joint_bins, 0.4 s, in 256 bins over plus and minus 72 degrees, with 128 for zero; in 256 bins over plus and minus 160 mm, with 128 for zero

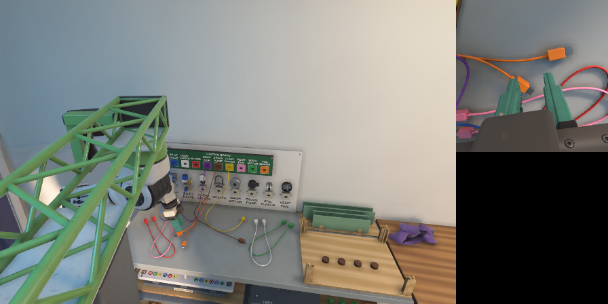R joints -68 70 112 116 -71 -69 47, 659 -28 78, 1 -24 -97, -99 14 -4, 30. Torso joints 537. Base. Camera -387 -212 930, 91 -4 -42, -4 -100 0

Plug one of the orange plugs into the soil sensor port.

139 134 130 123 113 123 175 81 128 128 128 128
